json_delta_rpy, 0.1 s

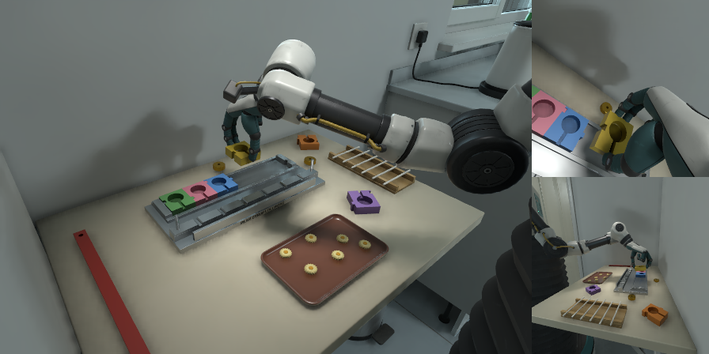R 560 -351 93, 5 -4 -100, 79 -61 7, 52, tips 15 11 124, 23 78 125, 6 79 125, -10 43 56, -22 41 51. Base. Camera 370 268 425, 18 -83 -53, -97 -23 2

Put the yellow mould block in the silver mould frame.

{"arm": {"position": {"x": 0.8, "y": 0.3, "z": -0.4}, "grip": 0.39}, "base": {"forward": -0.4, "left": -0.1, "turn_left": 0.0}}
